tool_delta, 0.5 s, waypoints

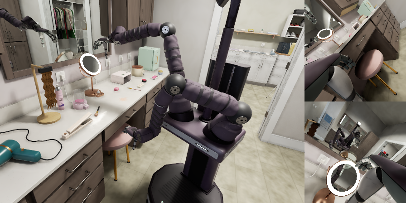R -388 266 1358, -33 92 19, -80 -38 47, 114, tips 15 -25 137, 21 109 141, 4 109 140, -12 110 136, -28 111 118. L -87 768 943, -28 92 26, 39 36 -85, 114, tips 15 24 137, 21 -109 141, 4 -109 140, -13 -110 136, -28 -108 120. Camera 1474, 4 44 90, 100 -8 0

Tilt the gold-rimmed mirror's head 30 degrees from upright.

done
